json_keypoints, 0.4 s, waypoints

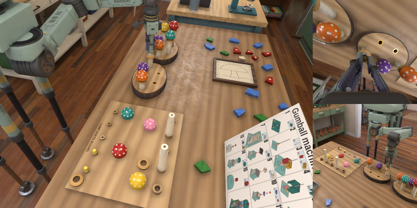R 613 335 148, 1 1 -100, 37 -93 0, 11. Base. Camera 759 -581 689, -7 70 -71, 99 15 5
{"arm": {"points": [611.9, 334.0, 268.1, 607.7, 349.7, 148.2, 619.3, 320.6, 148.1]}, "base": [0.0, 0.0, 0.000]}

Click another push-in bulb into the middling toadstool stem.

{"arm": {"points": [613.5, 334.9, 261.9, 609.9, 344.6, 141.9, 617.3, 326.0, 141.8]}, "base": [0.1, 0.0, 0.000]}
